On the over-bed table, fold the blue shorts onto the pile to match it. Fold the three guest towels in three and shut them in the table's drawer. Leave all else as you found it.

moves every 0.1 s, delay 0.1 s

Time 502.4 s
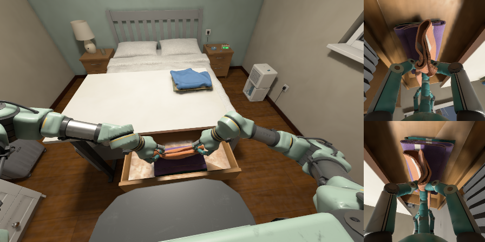C548 R523638334460591513467499406007t500484644i508504643m491503643e611594300 L475638328534591524441501581008t500514644i510494644m489497643e394553299 E492548

R498488525 L497487524
R497491527502500500500 L497491527502500500500
R496493531 L496494530
R495495532 L495496532e509493506
R496496530 L495496530
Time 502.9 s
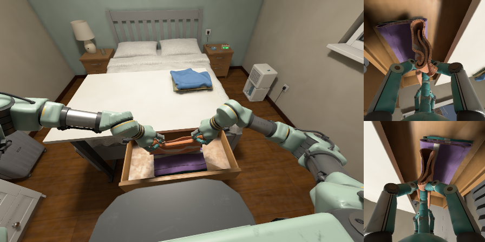C548 R522633346459590516468502405007t500484644i508504643m491503643e607591305 L474633339534590527441498581008t500514644i510494644m489497643e396548300 E492548

R497498524501500500500 L496497525
R498505514 L498505513
R499514504 L500514504
R500521496 L500522496
R501524492 L501524492
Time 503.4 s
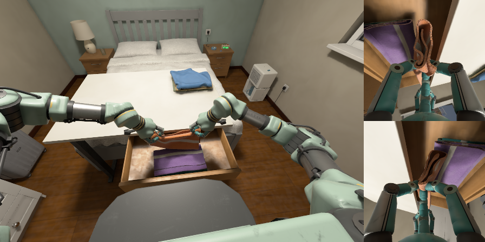C548 R520635356459590516468503405007t500484644i508504643m491503643e603591308 L473635348534590527442498581008t500514644i510494644m489497643e399548301 E492548

R502524488 L501524487
R502523483 L502523482e500517499
R503521479 L503521478
R503519476 L503519476
R503518476 L503518476
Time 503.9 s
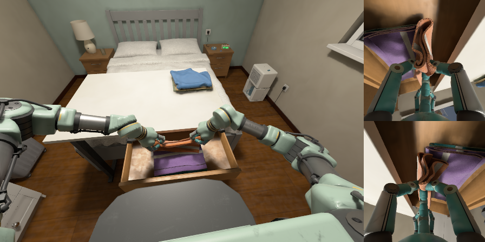C548 R521645350459590517468503405007t500484644i508504643m491503643e605597303 L474645343534590527441498581008t500514644i510494644m489497643e399556301 E492548

R503517476 L502517477
R503517477499500500500 L503517477499499500500
R503516476498500499500 L503516478
R503515476 L503515477498500499500e500513497
R503514476498500499500 L503514477498500499500e500512497
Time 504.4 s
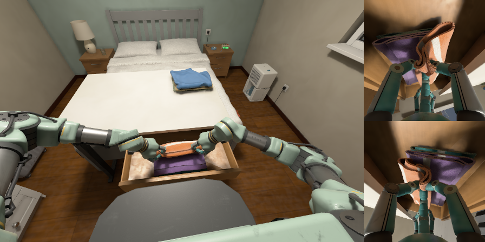C548 R523654341459590516468502405007t500484644i508504643m491503643e608601296 L475653334534590527441498581008t500514644i510494644m489497643e398565299 E492548

R503511478 L502511480e500511497
R503508482498500500500 L502508483499500500500
R501504489 L501504490
hold
hold
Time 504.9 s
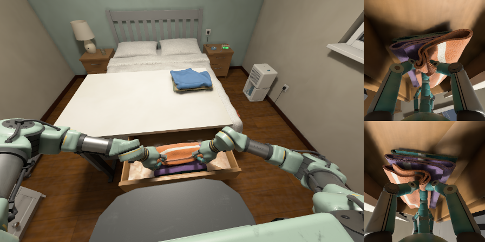C548 R524659332460591514468500405007t500484644i508504643m491503643e610604292 L476658326534591525441500581008t500514644i510494644m489497643e397569298 E492548

hold
R501499497 L501500495
R503500494 L502500491
R504501491 L503501488499500500500
R503501491 L503501489
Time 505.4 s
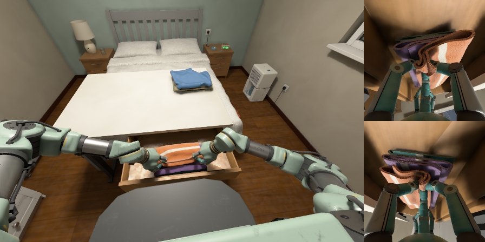C548 R524659331460591513468500405007t500484644i508504643m491503643e610604291 L477659324534591525441500581008t500514644i510494644m489497643e397570297 E492548

R502500493 L503501492
hold
hold
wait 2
Rt500521488i474486479m527486479 L500498498t500479487i472516478m526512480
R500498498t500511494i485492489m516493489 L500498497t500489493i483510488m516506489
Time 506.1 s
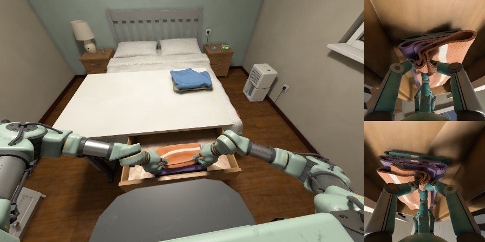C548 R525660329460591513468500405007t500484644i508504643m491503643e612604290 L478660322534591524441501581008t500514644i510494644m489497643e397572297 E492548

R500498497499500500500t500494500i507505500m494505500 L500498497499500500500t500508500i505498499m496494500
Rt500482502i521513503m480513503 L500498497t500520502i519489502m482486503
R500498497498501499500t500481503i523514503m477515503 L500498497498500500500t500521503i521488503m480485504
Rt500485502i519511503 Lt500516502i520488502m482487503
R499498497498500499500t500495501i508505501m492505501 L500499496498499499500t500505501i512493501m493495501
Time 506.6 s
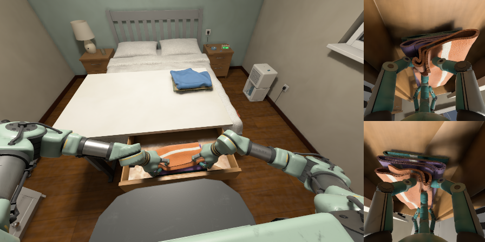C548 R525659329460591512467499406040t500469646i523513646m477513646e612604290 L478659322534591523441502581040t500531646i523487645m476487646e397571297 E492548

R499498497i502501500 L500499495i508495501m499499500
R499498496499500500500i499499500m501499500 L500499495t500499500i501499500m502501499
R499498497499500500500t500505499i493496498m507496498 L501499495499500500500t500493498i490505498m509506497
R500498497t500510497i487493496m513493496 L501499496t500488497i482510495m516509495
R500498497498500500500 L501498496498500500500t500488496i483509494m515509495
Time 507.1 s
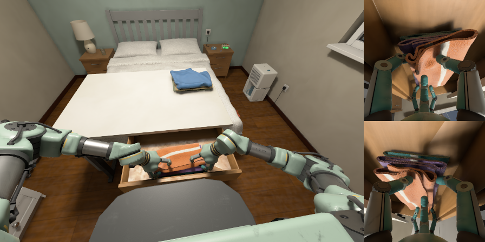C548 R525659328461591511467497406052t500465646i529517646m471517646e611604290 L478659321535591521441504581053t500535646i531483646m471483646e397571297 E492548

Rt500505499i494497499m506497499 L501498497t500493498i491505497m508504498
R500498497498500500500t500501501i500499501m500500501 L500498497499500499500t500508503i511493504m489494504
Ri502501502m498501502 L500498497499500499500t500511503i516490505m485491505
R499498497t500499501i502501502m498501502 L500498497
R499498498499500500500 Lt500504501m495497501
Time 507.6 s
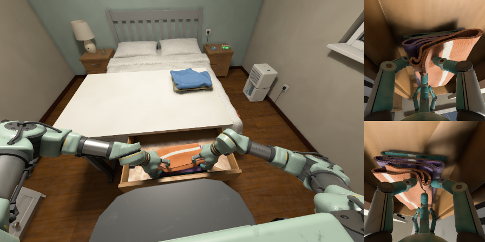C548 R525659327461592508467494406033t500473645i520512644m480512644e611603291 L478659319535592519441506581043t500531646i525486646m475486646e397571297 E492548

Rt500499501i501501501m498501501 Li505497501
Li504497501
R500499499i501501501
hold
R500498498
R501496498499500499500t500498500i502501500m498501500 L499497497499500500500i503498500
R502493496498500499500t500494501i506503500m494503501 L498494496497500500500
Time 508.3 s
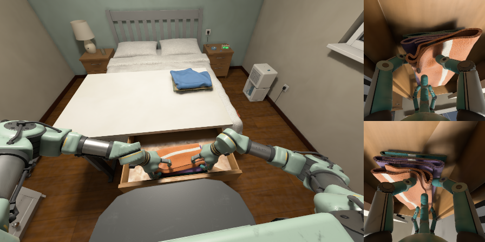C548 R525659326461592507467493406038t500472646i523514646m477513646e611603291 L479659319535592519441506581054t500535647i531483647m470483647e397571297 E492548

R503489495496500499500t500492500i508504500m492504501 L497489494495500500500e499487503
R504486493495500499500 L496486493494499500500e499482504
R504483492494500499500 L497484491494499499500i501498499
R504483492494500499500t500499500m498501500 L497484491494500499500
R503483492494500499500 L498484490494500499500i500498500
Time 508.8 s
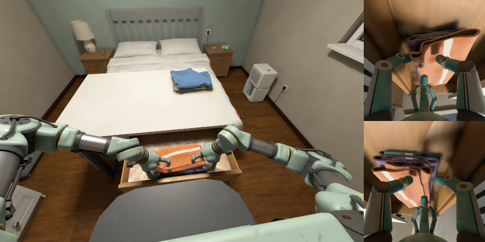C548 R527655324462593502467489406054t500464646i530517647m470517647e612601293 L478655317536593513441512580055t500535647i532482647m470483647e396565298 E492548

R503483492495500499500 L498483491495500499500i501498500
R503483493496499499500 L498482492496500499500i499501500
R503483494 L498482493i498502500
R502483495498500500500 L498483494
R502481496 L499482495e499485501
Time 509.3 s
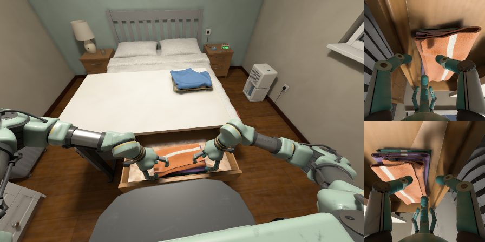C548 R528648321464593495467482407056t500464646i531518647m469518647e614597295 L477648314537593506441518579055t500535647i531481646m470483647e394560298 E492548

R502481497 L499482496
R502481498 L498481496
R501484499 L498484496
R501487499 L499487498
L500493498
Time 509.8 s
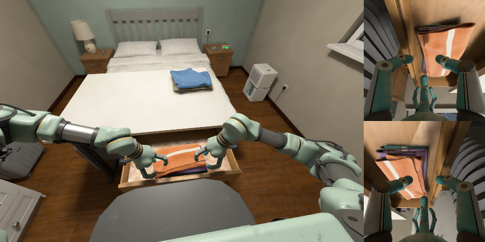C548 R529640321463593495467482408056t500464646i531518647m469518647e615593296 L476640312537593506441519579054t500535647i530482646m470483647e392554297 E492548

R500496499 L500496499
hold
hold
R502499494500502500500t500504500i496498500m505497500
R505498489499504501500
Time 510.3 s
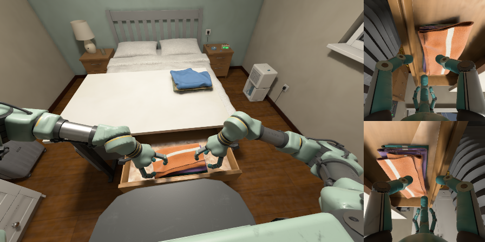C548 R529638320463593495467481408055t500464646i531518647m469518647e615592297 L476638312537593506441519579054t500535647i530482646m470483647e392553297 E492548

R510499482499508503500t500504500i496498500
R513499478498511504500t500504500i496498500m505497500
R514499476498512504500t500504500i496498500m505497500
R514499476497513504500t500504500i496498500m505497500
R513500478497512504500t500504500i496497500m505497500
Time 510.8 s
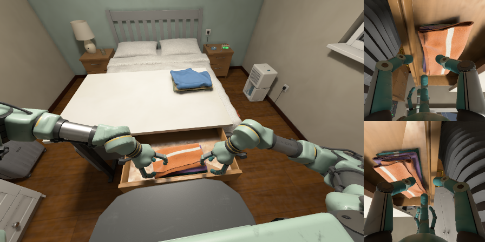C548 R534638313459591498455478413040t500471646i525514647m477513647e622593289 L476638312537593506441519579054t500535647i530482646m470483647e392553297 E492548

R512500479497513505500t500504500i496497500m505497500
R512502481498511505500t500504500i496497500m505497500
R512505481498510505500t500504500i496498500m505497500
R512511482499509505500t500504500i496498500m505497500
R512516482499508505500t500504500i496498500m505497500
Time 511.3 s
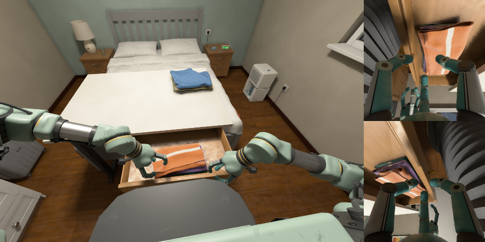C548 R539640305452588502443471423026t500477646i519511647m484509647e631591276 L476638312537593506441519579054t500535647i530482646m470483647e392553297 E492548

R512521484499508504500t500504500i496498500m505497500
R511524486499508504500t500504500i496498500m505497499
R508525489499509504500t500504500i496498500e507497480
R506525492499508505500t500504500i496497500m503499500e503501482
R503524496499506503500t500504500i495497500e501505488
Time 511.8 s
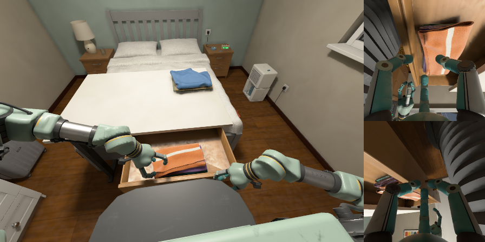C548 R544650299447584507436465432013t500483646i514508647m490505646e636588264 L476638312537593506441519579054t500535647i530482646m470483647e392553297 E492548

R502524498500504502500t500504500
R500524499t500504500i497498500
R500524499500502500500t500502499i496498498m504498498
R500524499500502500500t500508496i488493493m511493493
R500524499t500501499i497498498m502498498
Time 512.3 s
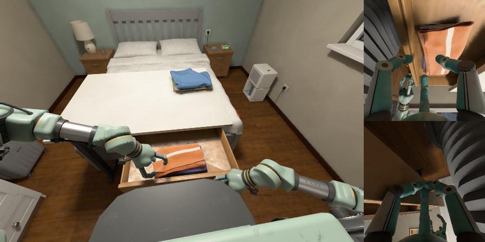C548 R545661299445583509433463435003t500489646i508504646m493504646e635592259 L476639312537593506441519579054t500535647i530482646m470483647e392553297 E492548

R500521499501502500500t500506498i492496496m507496496
R500517499t500501500i498500499m502500499
R500509499t500501500
hold
Rm502499499
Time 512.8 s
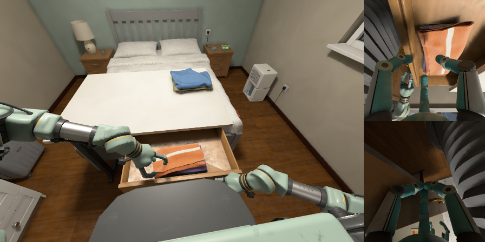C548 R545669299445583511432463437000t500491645i507503645m494503645e633597256 L476639312537593506441519579054t500535647i530482646m470483647e392553297 E492548

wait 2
R499499503501500500500
R498499508502500501500
R497499515503500501500
R496499519504500501500
R496499523505500501500
R495499524506500501500
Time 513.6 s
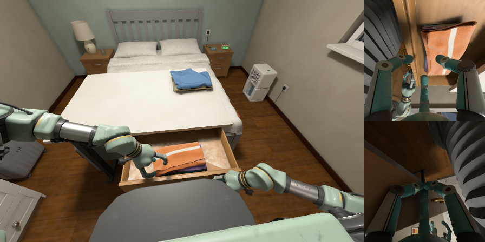C548 R544669303444582513432464436000t500491645i507503645m494503645e632598258 L476639313537593506441519579054t500535647i530482646m470483647e392553298 E492548

R495498525506500501500
R495498525506500501500
R496498525505500500500e493505513
R496498525505500500500
R495498525506499500500
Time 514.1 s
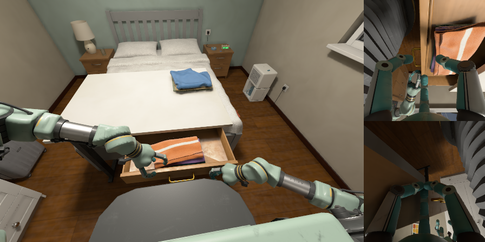C548 R542669313443580520432468434000t500491645i507503645m494503645e629601260 L476639313537593506441519579054t500535647i530482646m470483647e392553297 E492548

R495498524506499501500
R495498524506499501500
R495498524506500501500
R495498525506500500500
R496498525506500500500
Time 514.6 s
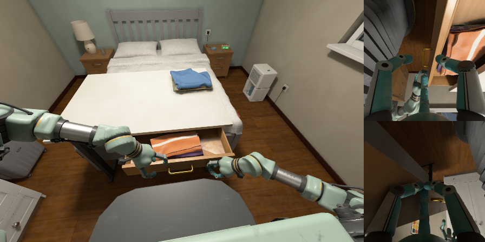C548 R541670324442577526432473432000t500491645i507503645m494503645e626604264 L476639313537593506441519579054t500535647i530482646m470483647e392553297 E492548

R496498525507500500500
R496498524507500500500
R495498524507500500500
R495497524506499500500
R495497525506499500500
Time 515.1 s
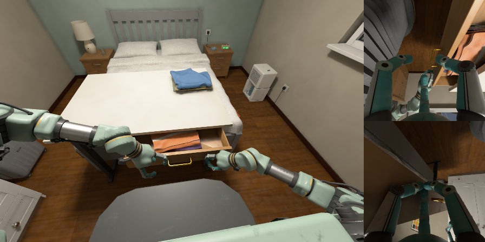C548 R539670334442574534432479430000t500491645i507503645m494503645e622607267 L476639312537593506441519579054t500535647i530482646m470483647e392553297 E492548

R496498525506499500500e491503514
R496498525507500500500e491504513
R496498524507500500500
R495498524507500500500
R495498524506500500500
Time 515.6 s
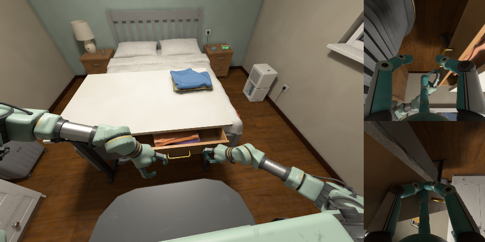C548 R537670345441570540432485428000t500491645i507503645m494503645e618609271 L476639312537593506441519579054t500535647i530482646m470483647e392553297 E492548

R495497524506500500500
R496498524506500500500
R496498524507500500500
R495498524507500500500t500502499i496498498m504498498
R495498523507500500500t500505497i491495495m509495495
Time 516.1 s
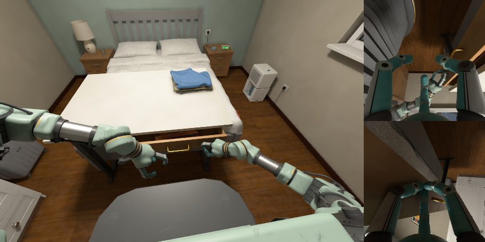C548 R536670355441566547432490427000t500491645i507504645m494504645e614612275 L476639312537593506441519579054t500535647i530482646m470483647e392553297 E492548

R495498524507500500500t500507496i489494493m511494493
R496498524507500500500t500506497
R496498523506501500500t500506497i489494493m511494493
R496498520505501501500t500504498i492496495m508495495e490500513
R497498515504501501500t500498501i499500500m501499500
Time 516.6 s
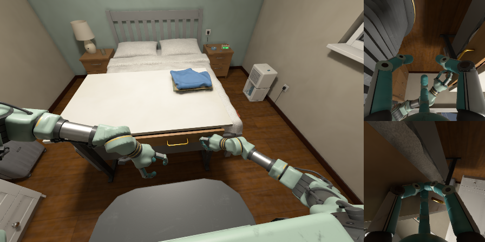C548 R534670366441561553432497427000t500493644i506503645m494503645e608614280 L476639312537593506441519579054t500535647i530482646m470483647e392553297 E492548

R498498509503500500500
Rm501499499
Rt500503499i494496496m506496496
Rt500498502i502501501m497501501
hold
Rt500497503
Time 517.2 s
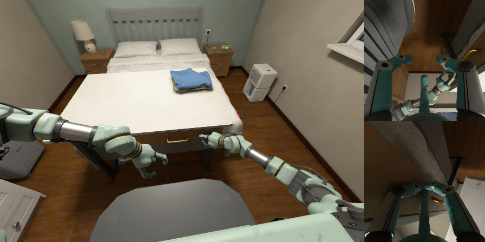C548 R533670370441559555431500427001t500492645i508504646m493504646e607614282 L476639312537593506441519579054t500535647i530482646m470483647e392553297 E492548

R499498500
R499498501t500497502m500501500
R498499503t500496502
R498499504501500500500
R498499505
R498499505
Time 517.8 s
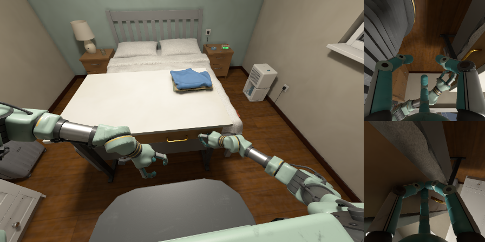C548 R533669371441559556431500427004t500491647i509505646m491505647e606614283 L476639312537593506441519579054t500535647i530482646m470483647e392553297 E492548

R498498505t500496501
R498498504501499500500
R498498503
R498498504t500495502
Rt500494503
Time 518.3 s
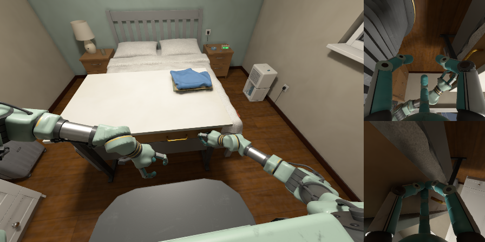C548 R533670373441558556432501427003t500492646i509505646m491505647e605614284 L476639312537593506441519579054t500535647i530482646m470483647e392553297 E492548

Rt500493503m500499500
Rt500492504
Rt500491504
Rt500490504
R497497501t500485504i503502500m496502500
R498497497500500500500t500474503i511506500m489506500
R500496491499500499500t500468502i518510500m482510500
R503494482498499499500t500461501i519511500m481511500
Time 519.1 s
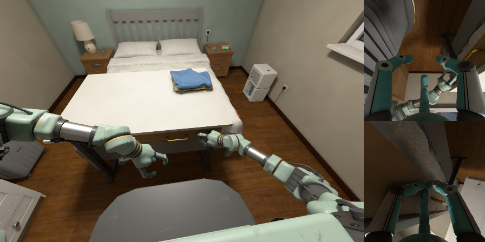C548 R533670372441558556432501427010t500489645i512507646m488507646e605614284 L476639313537593506441519579054t500535647i530482646m470483647e392553298 E492548

R506492475497498498500t500461500
R506491471496498498500t500471500
R505491469496498497500t500483500i503502500
R504491468495497496500t500505502
R503489469494496496500t500516502
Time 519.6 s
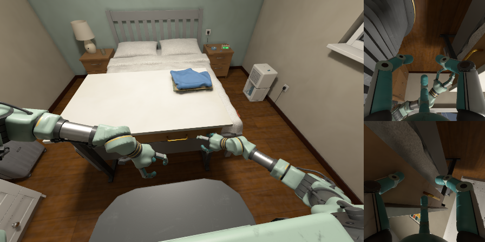C548 R534667362442563552433499426068t500445645i530517646m469517647e611613278 L476639312537593506441519579054t500535647i530482646m470483647e392553297 E492548

R503487471493495495500t500518501e517483501
R502485471493494495500
R502483473493493494500
R502483472493493494500t500502500
R501480474493493494500
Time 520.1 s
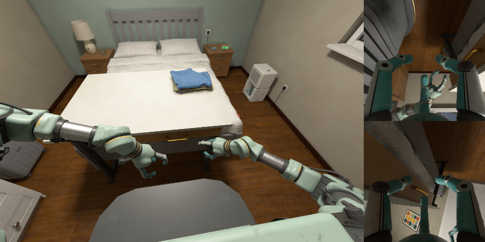C548 R536662349443571541439497421056t500463646i531518646m469518647e619606276 L476639312537593506441519579054t500535647i530482646m470483647e392553297 E492548

R501479474493494494500
R501476475493494494500
R501476475493494494500
R500474476493493494500
R500473477493493494500
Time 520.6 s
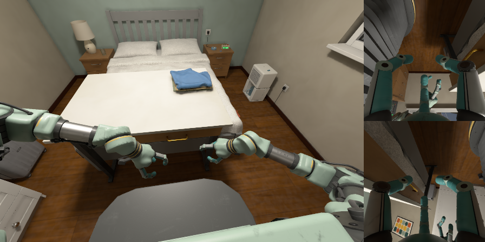C548 R537654338447580528446494416056t500464646i531518646m469518647e624598279 L476639312537593506441519579054t500535647i530482646m470483647e392553297 E492548

R500471477493493494500
R500471478493494494500
R499474482494495495500
R499479486495496496500
R499487491
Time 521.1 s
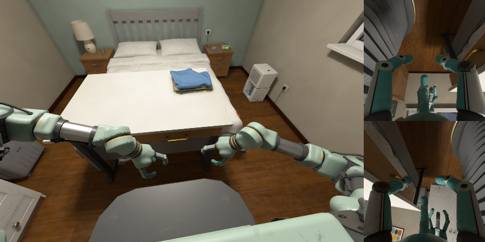C548 R537642329452587515453490412056t500464646i531518646m469518647e626591284 L476639312537593506441519579054t500535647i530482646m470483647e392553297 E492548

hold
hold
hold
hold
hold
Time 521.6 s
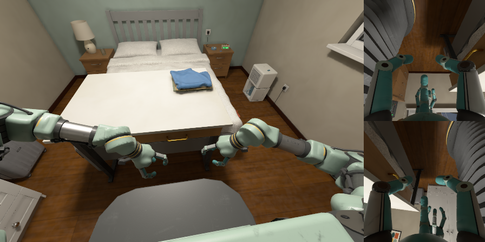C548 R537639326454588512455488412056t500464646i531518646m469518647e626589285 L476639312537593506441519579054t500535647i530482646m470483647e392553297 E492548

hold
hold
hold
hold
hold
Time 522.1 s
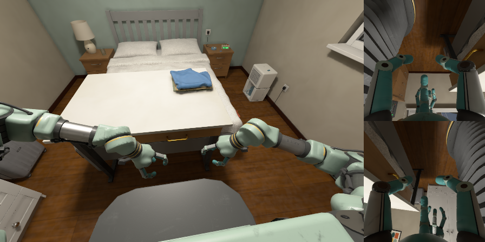C548 R537639326454588512455488412056t500464646i531518646m469518647e626589285 L476639312537593506441519579054t500535647i530482646m470483647e392553297 E492548

done
